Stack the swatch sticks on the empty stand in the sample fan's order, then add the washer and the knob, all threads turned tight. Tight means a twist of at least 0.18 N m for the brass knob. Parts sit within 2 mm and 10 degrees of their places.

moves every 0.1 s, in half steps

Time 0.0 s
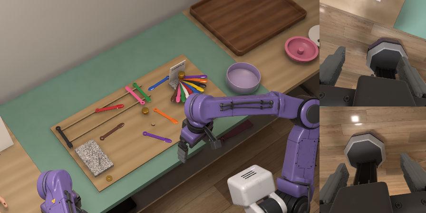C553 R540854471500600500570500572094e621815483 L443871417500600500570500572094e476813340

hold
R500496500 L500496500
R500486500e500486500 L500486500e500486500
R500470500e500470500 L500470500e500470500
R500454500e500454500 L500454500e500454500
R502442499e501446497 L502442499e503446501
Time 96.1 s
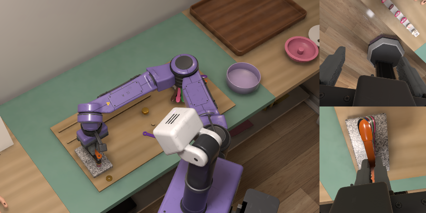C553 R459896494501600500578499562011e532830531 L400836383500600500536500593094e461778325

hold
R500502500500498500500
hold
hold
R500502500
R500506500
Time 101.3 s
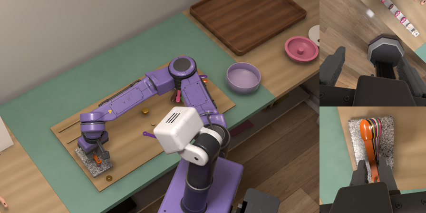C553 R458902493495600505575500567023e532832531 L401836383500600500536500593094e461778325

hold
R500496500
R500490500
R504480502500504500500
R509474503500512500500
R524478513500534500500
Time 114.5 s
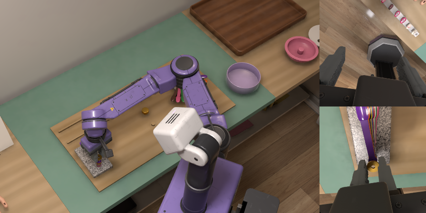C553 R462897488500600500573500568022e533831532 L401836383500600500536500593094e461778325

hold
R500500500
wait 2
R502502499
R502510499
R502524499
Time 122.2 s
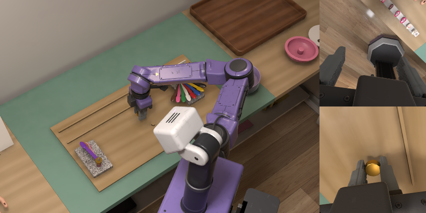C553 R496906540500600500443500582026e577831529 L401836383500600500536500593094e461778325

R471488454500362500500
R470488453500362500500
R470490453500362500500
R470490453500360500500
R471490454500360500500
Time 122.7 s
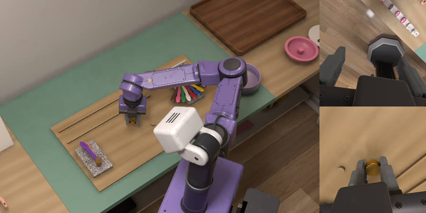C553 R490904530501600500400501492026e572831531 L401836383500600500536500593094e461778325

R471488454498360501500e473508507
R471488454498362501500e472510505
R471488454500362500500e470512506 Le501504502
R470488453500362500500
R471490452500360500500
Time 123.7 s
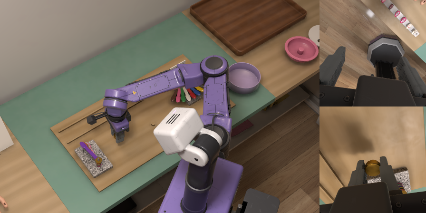C553 R478899511500600500549500413026e557833534 L401836383500600500536500593094e461778325

R470490453500362500500
R470488453498362501500
R471488454498362501500
R471488454500360500500
R471488454500360500500e451496495
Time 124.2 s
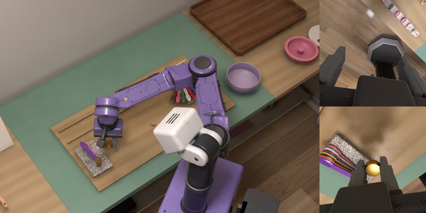C553 R471897501500600500600500499026e547833534 L401836383500600500536500593094e461778325

R470488453500360500500
R471490454500364500500
R473490458500370500500
R475492461500382500500
R482500471500412500500
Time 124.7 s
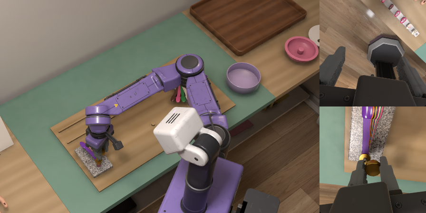C553 R464895490500600500545500589026e536830532 L401836383500600500536500593094e461778325

R486508480500442500500
R494510492500472500500
R498506497
hold
hold
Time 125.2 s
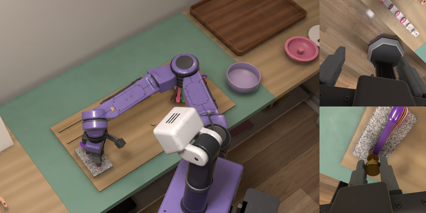C553 R463896487500600500520500598026e533830532 L401836383500600500536500593094e461778325

R500502500
R501504502500498500500
R501506502
R501508502500504500500
R500508500500530500500e503512501
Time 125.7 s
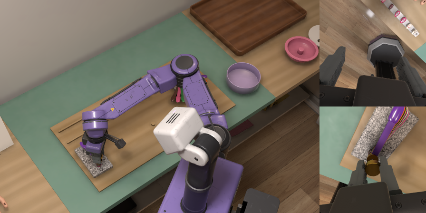C553 R463897488500600500521500598026e533830532 L401836383500600500536500593094e461778325

R500506500500564500500e503516501
R502508499500598500500
R502506499500622500500
R503504501500636500500e502518499
R500502500500642500500
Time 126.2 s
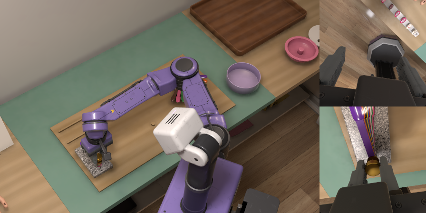C553 R463898488500600500585500552027e533833532 L401836383500600500536500593094e461778325

R501502502501642502500
R503502501501642502500e504520499
R503502501500642500500
R502502499500644500500
R502502499500642500500e503526498
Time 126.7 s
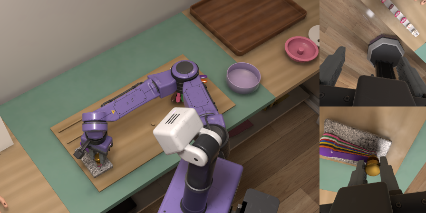C553 R463898488500600500591500459026e534837531 L400836383500600500536500593094e461778325

R502502499501642502500
R502502499501642502500
R502502499500644500500
R500502500500642500500
R500502500500642500500e502526496
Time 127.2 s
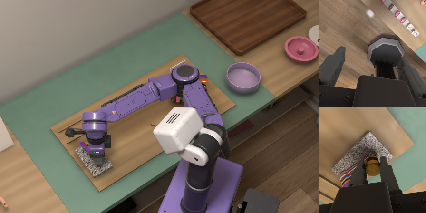C553 R463898487500600500507500400026e535842531 L401836383500600500536500593094e461778325

R500502500500642500500
R500502500500642500500
R500502500500642500500
R500502500500642500500e503528493
R500502500500644500500
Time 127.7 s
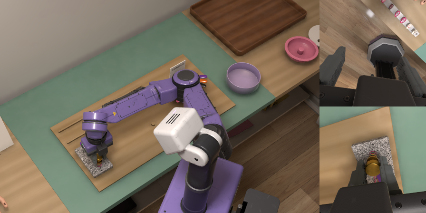C553 R463898487500600500411500455026e535847530 L401836383500600500536500593094e461778325

R500502500500644500500
R500502500500642500500
R500502500500642500500e503532491
R500502500500642500500
R500502500500640500500
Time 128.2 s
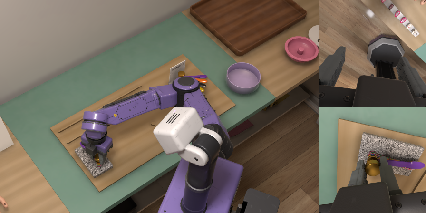C553 R463898487500600500413500549026e536854528 L401836383500600500536500593094e461778325

R500502500500626500500
R500502500500604500500
R500502500500566500500
R500502500500532500500
hold
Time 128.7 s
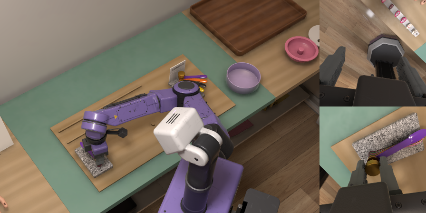C553 R463898487500600500465500594026e536858527 L401836383500600500536500593094e461778325

hold
hold
R502502499500498500510
hold
hold
R500500500
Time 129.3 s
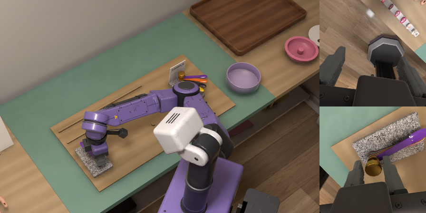C553 R463899487500600500465500593036e536858527 L401836383500600500536500593094e461778325

R500498500500474500500
R500496500500430500500e499488506
R500496500500388500500
R500498500500366500500
R499498503500360500500
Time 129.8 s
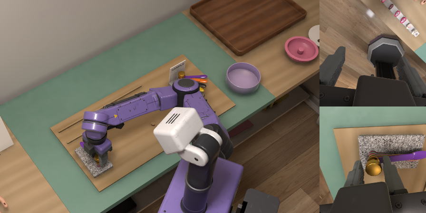C553 R463898487500600500421500561036e536855528 L401836383500600500536500593094e461778325

R501500502500358500500
R500500500500358500500
R500500500500360500500e500476507
R500498500500360500500
R500498500500360500500
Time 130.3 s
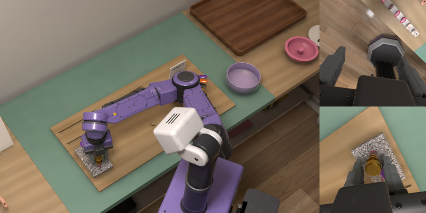C553 R463898487500600500408500460036e535848530 L401836383500600500536500593094e461778325

R500498500500358500500
R500500500500358500500e498480504
R500500500500360500500
R500500500500360500500
R500500500500360500500
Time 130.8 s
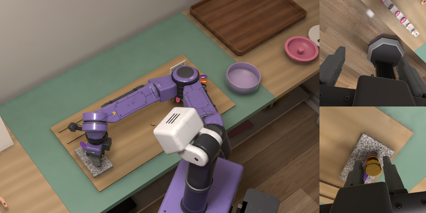C553 R463898488500600500490500400036e535843531 L401836383500600500536500593094e461778325

R500500500500358500500e499482503
R500500500500358500500
R500500500500358500500
R500498500500360500500
R500500500499360498500e496482501
